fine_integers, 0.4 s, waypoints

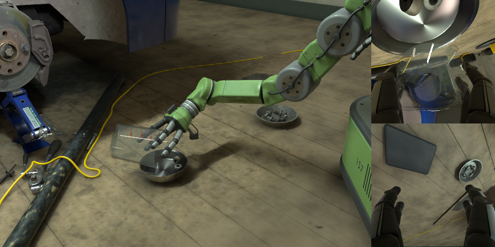R 468 58 277, 26 17 -95, -2 98 18, 126, tips 18 -74 147, 18 74 147, -18 74 147, -18 -74 147. L 171 771 105, -62 65 -44, -79 -53 32, 114, tips 19 67 148, 18 -63 149, -18 -65 149, -18 57 152. Camera -793 556 698, 88 10 -47, 9 -99 -5
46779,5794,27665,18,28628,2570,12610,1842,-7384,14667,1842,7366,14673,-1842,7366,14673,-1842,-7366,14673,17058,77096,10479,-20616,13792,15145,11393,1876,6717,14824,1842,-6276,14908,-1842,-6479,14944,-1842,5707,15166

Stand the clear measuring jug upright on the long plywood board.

46776,5784,27669,19,28627,2573,12610,1842,-7381,14669,1842,7362,14675,-1842,7362,14675,-1842,-7362,14675,17158,76729,10434,-20099,13453,15381,9916,1845,4599,15225,1842,-2681,15206,-1842,-3667,15249,-1842,1908,15162
